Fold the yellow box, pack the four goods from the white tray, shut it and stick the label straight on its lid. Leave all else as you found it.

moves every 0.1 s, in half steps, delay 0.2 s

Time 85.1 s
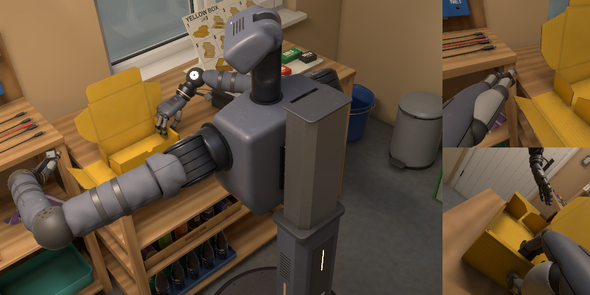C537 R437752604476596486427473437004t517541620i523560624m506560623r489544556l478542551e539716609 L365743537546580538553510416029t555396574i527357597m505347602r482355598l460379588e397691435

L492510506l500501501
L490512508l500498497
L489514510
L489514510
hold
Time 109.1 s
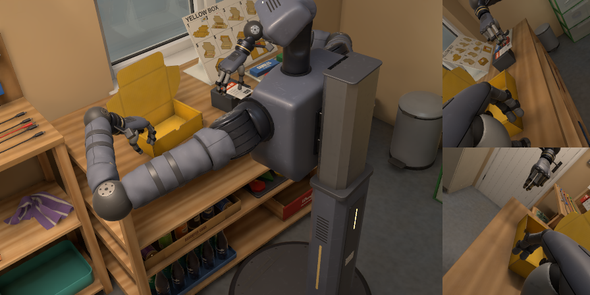C537 R495727630488599488428483433069t515505624i524588625m506589625r490540566l478539559e594700652 L427727552510599514441517421030t514476625i524431625m507431626r490460566l479460560e427691454

hold
hold
hold
hold
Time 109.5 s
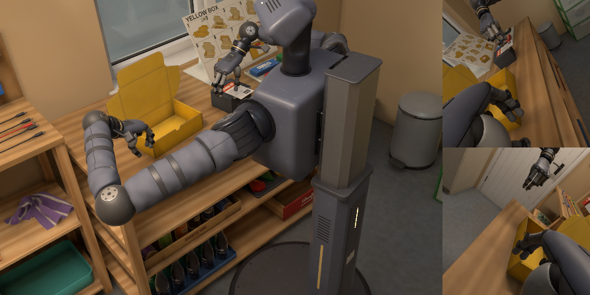C537 R493727629488599488429483432069t515505624i524588625m506589625r490540566l478539559e590700653 L427727549510599514443517420030t514476625i524431625m507431626r490460566l479460560e429691451

R523502537502516499500
R544504576505530497500
R555502591505536495500
R555502591505536495500
R551504590505536495500
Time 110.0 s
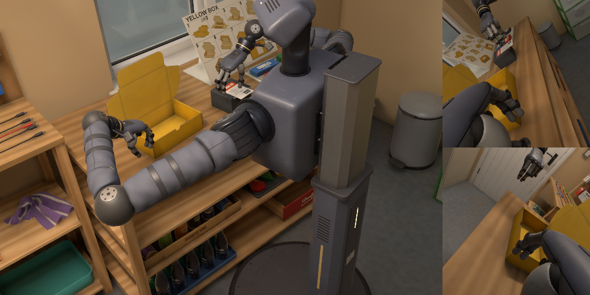C537 R497727637488599491421485440069t515505624i524588625m506589625r490540566l478539559e598697652 L427727549510599514442517420030t514476625i524431625m507431626r490460566l479460560e429691451

R549504587505536495500
R551504588505536495500
R551504590505536495500
R551504590505538495500
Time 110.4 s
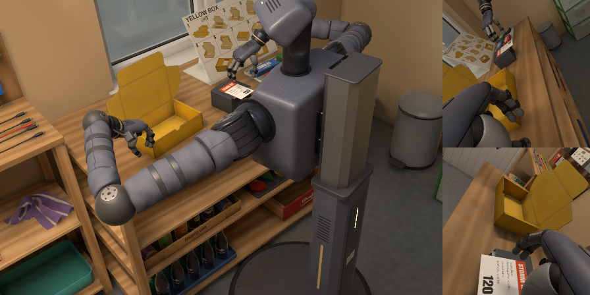C537 R509728657490599498407490463069t515505624i524588625m506589625r490540566l478539559e611689648 L427727549510599514442517420030t514476625i524431625m507431626r490460566l479460560e429691451

R551504590505536495500
R551504590505536495500
R551504588505536495500
R551504588505536495500
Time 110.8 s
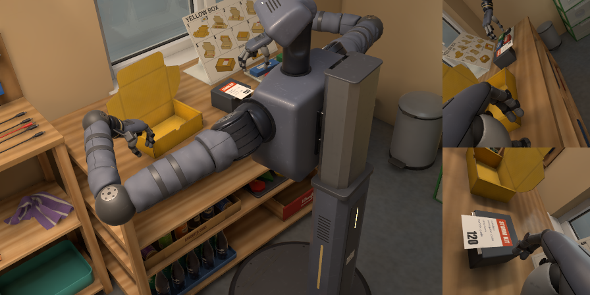C537 R520729674493600503401494487069t515505624i524588625m506589625r490540566l478539559e618683645 L427727549510599514442517420030t514476625i524431625m507431626r490460566l479460560e429691451

R551504590507536496500
R551504590508536494500
R551504590505536495500
R549504589505536495500
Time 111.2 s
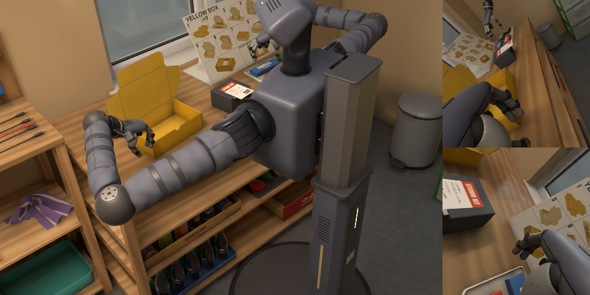C537 R533730696498600508402497517069t515505624i524588625m506589625r490540566l478539559e621680644 L427727549510599514442517420030t514476625i524431625m507431626r490460566l479460560e429691451

R551504590505538495500
R551504590507538496500
R549504589508536494500e476514514
R549504589506536493500
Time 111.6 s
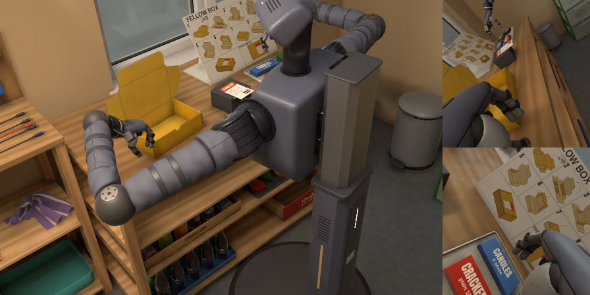C537 R544731716505599511410499544069t515505624i524588625m506589625r490540566l478539559e619682645 L427727549509599514442517420030t514476625i524431625m507431626r490460566l479460560e429691451

R548502591505536495500
R548504591507536496500
R546504584508534494500
R528502551505522495500
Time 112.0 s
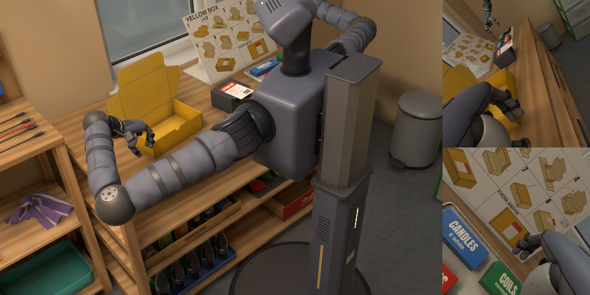C537 R556732736512599512426500567069t515505624i524588625m506589625r490540566l478539559e612686649 L427727549509599514442517420030t514476625i524431625m507431626r490460566l479460560e429691451

R506500516
R498498501
L501500498
R501500502
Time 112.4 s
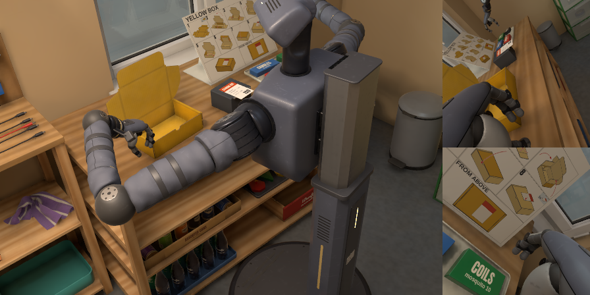C537 R563732748516598513438500578069t515505624i524588625m506589625r490540566l478539559e604689652 L427727549509599514442517420030t514476625i524431625m507431626r490460566l479460560e429691451

R513500507506498491500
R524500512515496483500
R531500516518496478500
R529500516516498479500
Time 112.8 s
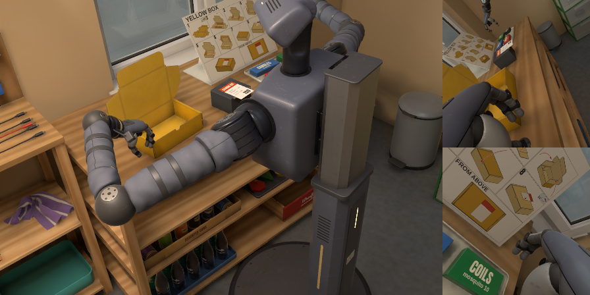C537 R564732749519597515437500578069t515505624i524588625m506589625r490540566l478539559e604689652 L427727549510599514442517420030t514476625i524431625m507431626r490460566l479460560e429691451

R518502511509498488500
hold
hold
hold
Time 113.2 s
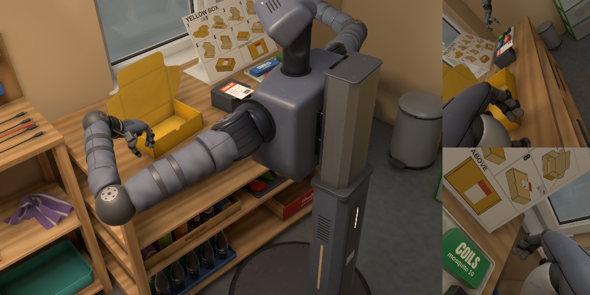C537 R570732752531592526436500577069t515505624i524588625m506589625r490540566l478539559e606688651 L427727549510599514442517420030t514476625i524431625m507431626r490460566l479460560e429691451

R497512503500488500500
R492526508500474500500
R489534510500468500500
R489532510502468501500
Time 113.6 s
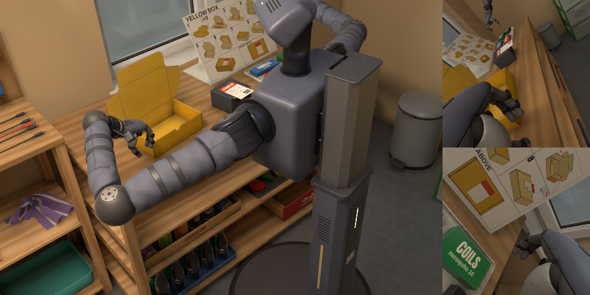C537 R569734753529591528431500572069t515505624i524588625m506589625r490540566l478539559e606689651 L427727549510599514442517420030t514476625i524431625m507431626r490460566l479460560e429691451

R491532510502468501500
R493532511500468500500
R492534508500474500500
R492536506500480500500
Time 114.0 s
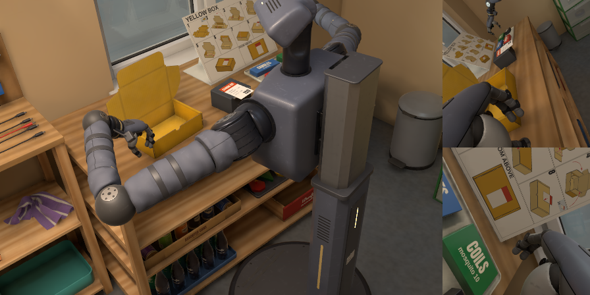C537 R567741755522591535415500553069t515505624i524588625m506589625r490540566l478539559e602692652 L427727549509599514442517420030t514476625i524431625m507431626r490460566l479460560e429691451

R498538501
R500540500500496500500
R502542501
R500538500
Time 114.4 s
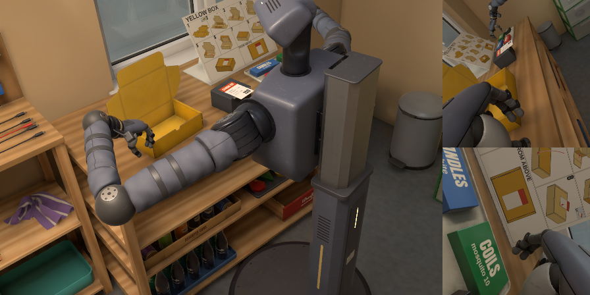C537 R566748756517591537410500543069t515505624i524588625m506589625r490540566l478539559e594696654 L427727549510599514442517420030t514476625i524431625m507431626r490460566l479460560e429691451

R499526498
hold
hold
R500502500t501505500i500498500m500496500
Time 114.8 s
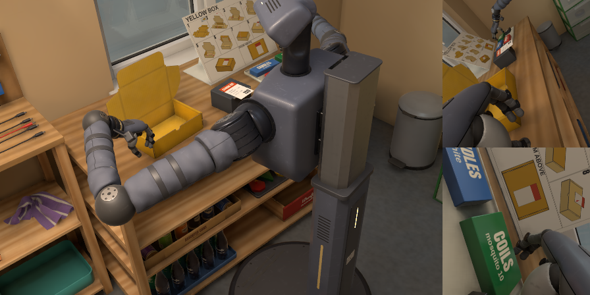C537 R566756756517591537409499542069t514505624i524589625m506589625r490540566l478539559e590699654 L427727549510599514442517420030t514476625i524431625m507431626r490460566l479460560e429691451

Rt501513500m500488500
Rm500488500
Rt500502500i500495501m501500500
Rt500505500i500490501m500500499r500500499l501500499
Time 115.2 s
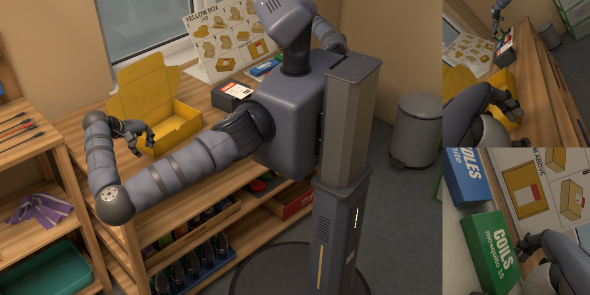C537 R566756756517591537409499542057t515513624i523588625m506581625r490540566l478539559e590699654 L427727549510599514442517420030t514476625i524431625m507431626r490460566l479460560e429691451

Rt500510499i500488500m500497499r500500497l501500497
R504502499t501513498i500488499m500494499
Rt501511498i500489499m500494499r500500497l501500497
R504502501t501509498i500490499m500494499r500500497
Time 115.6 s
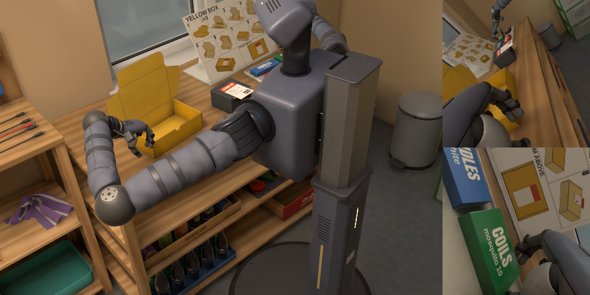C537 R565756756517591537409499542042t515522624i523581625m506577624r490540564l479539557e590699654 L427727549510599514443517420030t514476625i524431625m507431626r490460566l479460560e429691451

Rt500506499i500492499m500494499r500500497l500500498
R500494500t499489502i501500501m500502502r500500502l499501503
R502462501
R502428501i501503501r500500503
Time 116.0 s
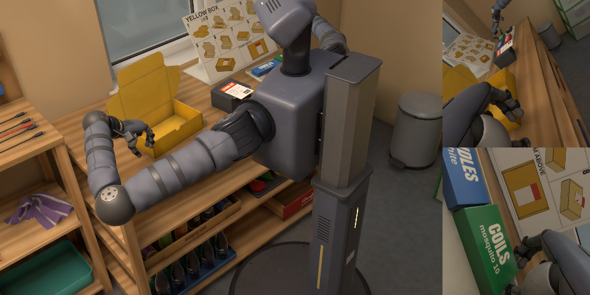C537 R566756756517591537409500542025t516531622i523572625m506570623r490540561l479539555e590699654 L427727549510599514442517420030t514476625i524431625m507431626r490460566l479460560e429691451

R498410499i500501500r500500502e533460500
R493412494t500499500m500501500r500500502l500499501
R481432478500494500500
R466454462500488500500 L500500500
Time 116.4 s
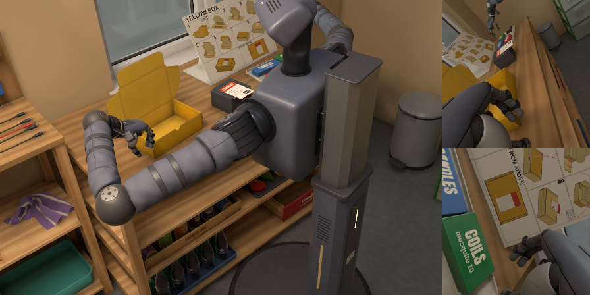C537 R566741756517591537409500542041t515519624i524575626m506574625r490540565l478540558e595693654 L427727549509599514442517420030t514476625i524431625m507431626r490460566l479460560e429691451

R451476442500482500500l501500501
R439490426500478500500
R433498418498476501500
R431500416498476501500
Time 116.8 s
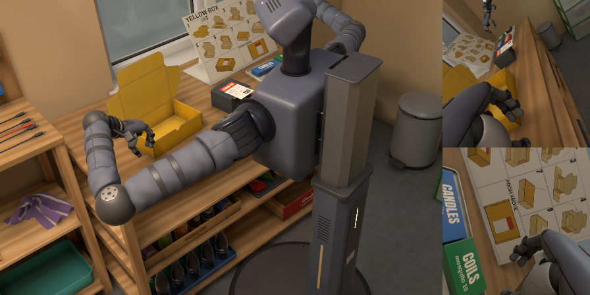C537 R557732746514591539406500533041t515519624i524575626m506575625r490540566l479539559e605689651 L427727549510599514442517420030t514476625i524431625m507431626r490460566l479460560e429691451

R433500418499476502500
R433500418499476502500
R433500418498476499500
R433500418498476499500
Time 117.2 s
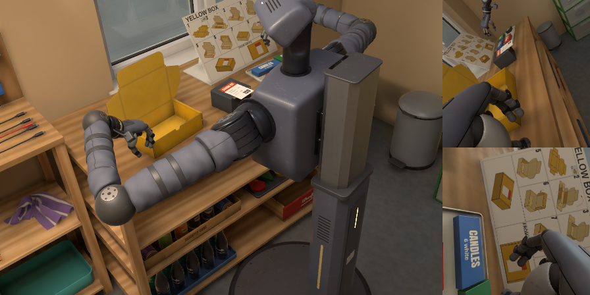C537 R542732728506591541401500515041t515519624i524575626m506575625r490540566l479539560e613687648 L427727549510599514442517420030t514476625i524431625m507431626r490460566l479460560e429691451

R432500420499476502500
R432498420499478502500
R433498418498476499500
R433498418498476499500e483506508
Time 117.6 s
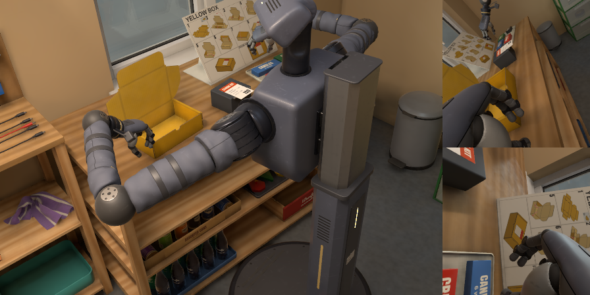C537 R526732711499591541400500498041t515519624i524575626m506575625r490540566l479539560e614687647 L427727549510599514442517420030t514476625i524431625m507431626r490460566l479460560e429691451

R432500420500476500500
R432500420499476502500
R433500418499476502500
R432498420500476500500
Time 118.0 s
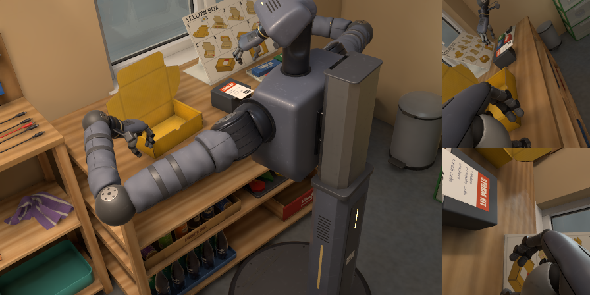C537 R511732693492591540402501480041t515519624i524575626m506575625r490540566l479539560e611689649 L427727549509599514442517420030t514476625i524431625m507431626r490460566l479460560e429691451

R432498420498478499500
R433498418498478499500
R433500418500476500500
R432498420499476502500
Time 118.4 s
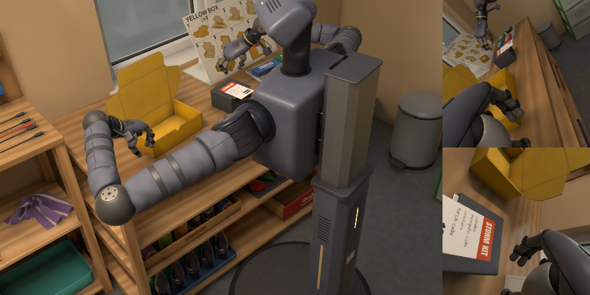C537 R496731675485591538407500463041t515519624i524575626m506575625r490540566l479539560e602694651 L427727549509599514442517420030t514476625i524431625m507431626r490460566l479460560e429691451

R432500420499476502500
R432498420500476500500
R432500420500478500500
R430500422500482500500e423514501
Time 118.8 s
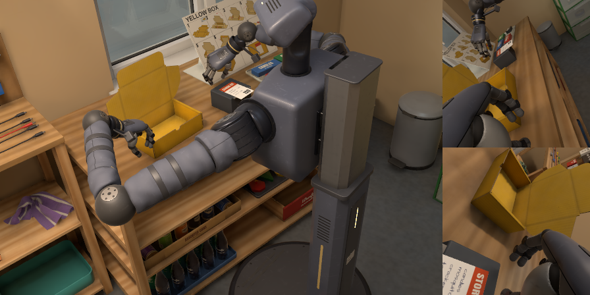C537 R480731658478591535415500447041t515519624i524575626m506575625r490540566l479539560e589700653 L427727549509599514442517420030t514476625i524431625m507431626r490460566l479460560e429691451

R427502423500484500500
R427504425500488500500
R426506427498492499500
R424506428499492502500
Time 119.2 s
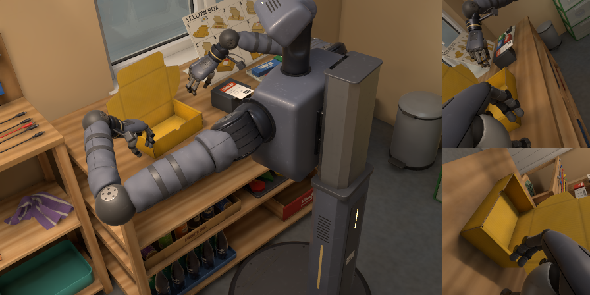C537 R464732640474591531423501436041t515519624i524575626m506575625r490540566l479539560e572704654 L427727549509599514442517420030t514476625i524431625m507431626r490460566l479460560e429691451

R422504428499492502500
R422506426499494502500
R424506426500494500500
R424506428500494500500
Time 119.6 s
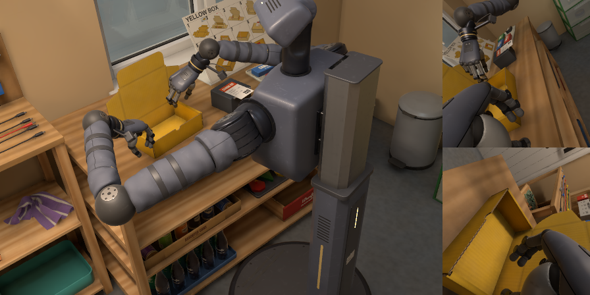C537 R449733627473592530427500432041t515519624i524575626m506575625r490540566l479539560e552708649 L427727549509599514442517420030t514476625i524431625m507431626r490460566l479460560e429691451

R424504428499494502500
R429506434501494502500
R457502460
R487500486
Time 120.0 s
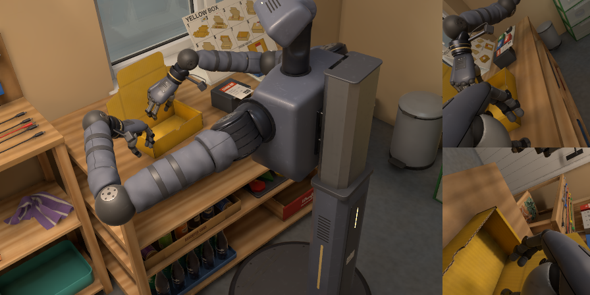C537 R430734609471592528430500428041t515519624i524575626m506575625r490540566l479539560e533708641 L427727549509599514442517420030t514476625i524431625m507431626r490460566l479460560e429691451

hold
hold
R500500500
hold
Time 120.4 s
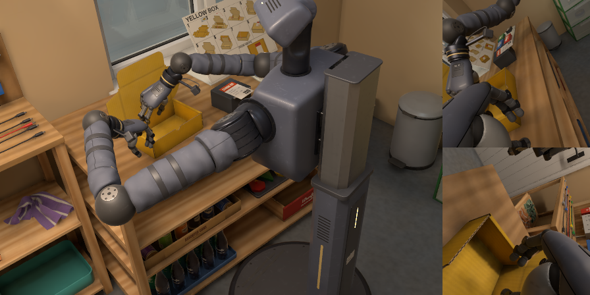C537 R426734606471591528431500428041t515519624i524575626m506575625r490540566l479539560e527708637 L427727549509599514442517420030t514476625i524431625m507431626r490460566l479460560e429691451

hold
R500500500
hold
hold
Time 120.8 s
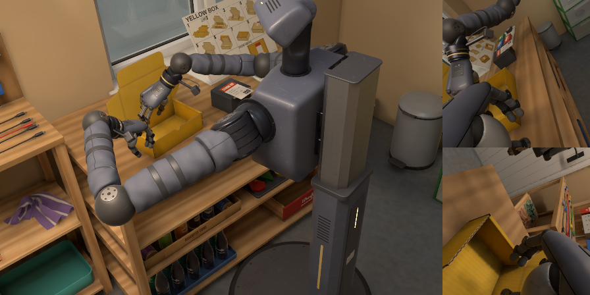C537 R426734605471591528431500428041t515519624i524575626m506575625r490540566l479539560e527708637 L427727549510599514442517420030t514476625i524431625m507431626r490460566l479460560e429691451

R532498529498502499500t500496500i500504500m500504500
R565494560498506499500t500487500i500512500m500513500
R580494575498508499500t500487500i500513500m500513500e584498551
R578494572498508499500
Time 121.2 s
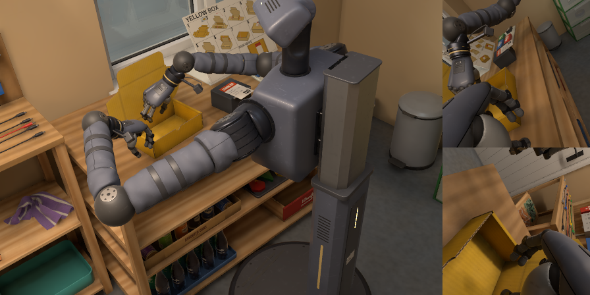C537 R428734607471591528431500428043t515518624i524576626m506576625r490540566l479539560e530708638 L426727549510599514443517420030t514476625i524431625m507431626r490460566l479460560e429691451

R575494569498510499500
R575494569500510500500
R574492571500508500500
R576494572499508498500
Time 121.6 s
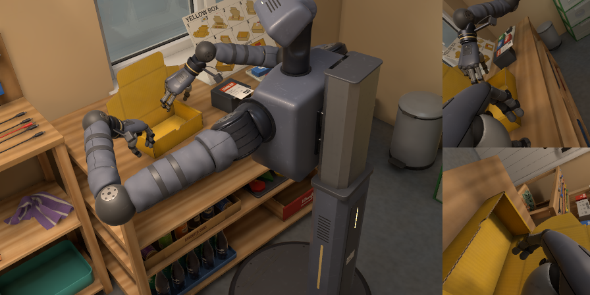C537 R448733625473592529425499434069t515505624i524589626m506589625r490540566l479539560e549708648 L427727549510599514443517420030t514476625i524431625m507431626r490460566l479460560e429691451

R576494572499512498500
R574496571498514499500
R572496573496518499500
R569498574496524499500
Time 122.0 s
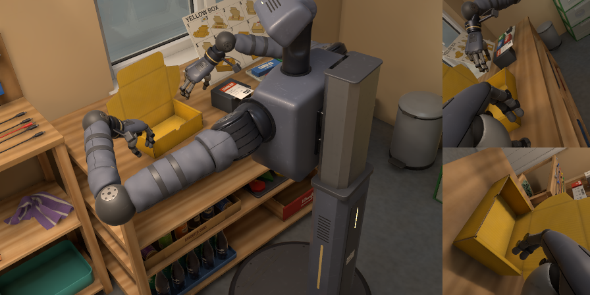C537 R465731641475592531420498440069t515505624i524589626m506589625r490540566l479539560e568706653 L427727549510599514442517420030t514476625i524431625m507431626r490460566l479460560e429691451

R569500576496528499500
R569502576496532499500
R567500576496534501500
R567500576496534501500e566470493
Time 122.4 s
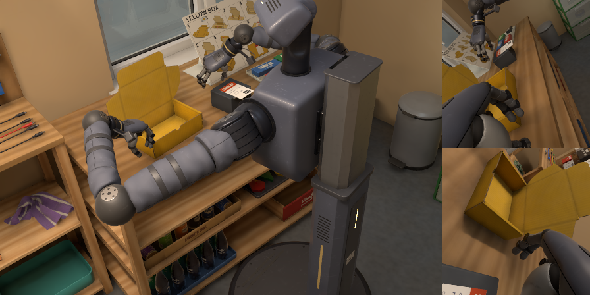C537 R478731655480593532412497453069t515505624i524589626m506589625r490540566l479539560e585702653 L427727549510599514442517420030t514476625i524431625m507431626r490460566l479460560e429691451

R567500577496534499500e558466492
R567500577496534499500
R567500577496534499500
R568500578496534499500
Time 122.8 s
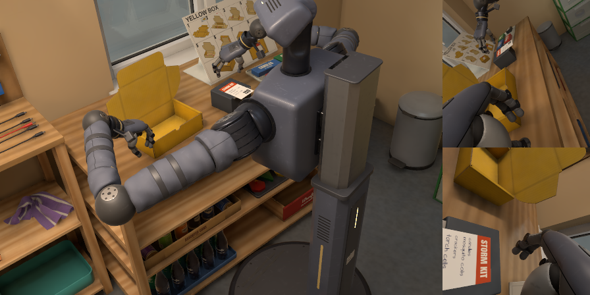C537 R496731674489594533402495480069t515505624i524589626m506589625r490540566l479539560e600696652 L427727549510599514442517420030t514476625i524431625m507431626r490460566l479460560e429691451

R568502578496534501500
R568500578496534501500
R568500578496534499500
R567500577496534499500
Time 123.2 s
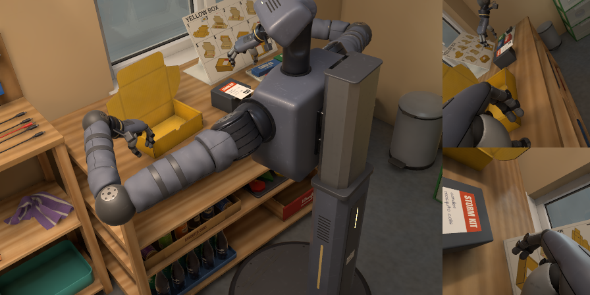C537 R511732691497595531400495506069t515505624i524589626m506589625r490540566l479539560e610690649 L427727549510599514442517420030t514476625i524431625m507431626r490460566l479460560e429691451

R567502577496534499500
R568502578496534499500
R568500578496534501500
R568500578496534501500
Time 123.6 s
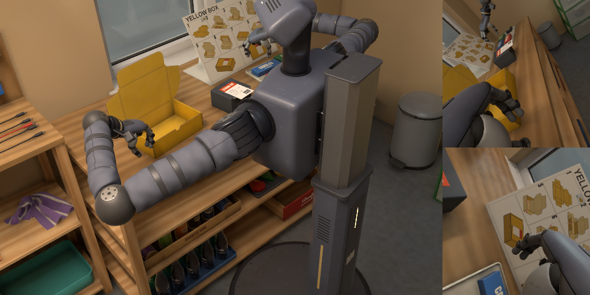C537 R526732707505596527405496532069t515505624i524589626m506589625r490540566l479539560e615686647 L427727549510599514442517420030t514476625i524431625m507431626r490460566l479460560e429691451

R568500578496534499500
R567500577496534499500
R567500577496534499500
R567500577496534499500
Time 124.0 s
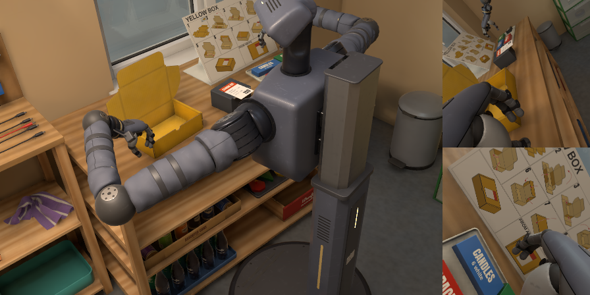C537 R542732724511597521417497555069t515505624i524589626m506589625r490540566l479539560e615686647 L427727549509599514442517420030t514476625i524431625m507431626r490460566l479460560e429691451

R568500580496534499500
R563500574498532499500e462506517
R538500545500520500500
hold
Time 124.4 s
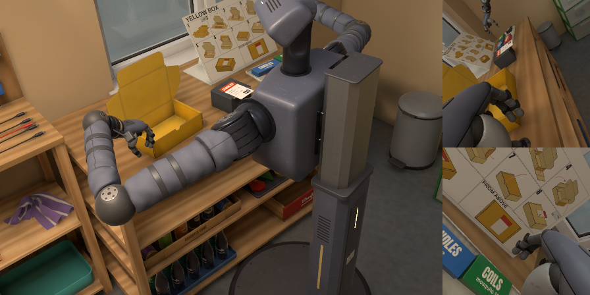C537 R557732741515598514434500575069t515505624i524589626m506589625r490540566l479539560e609689649 L427727549509599514442517420030t514476625i524431625m507431626r490460566l479460560e429691451

R500500500
R500500500501500498500
R500500500
hold
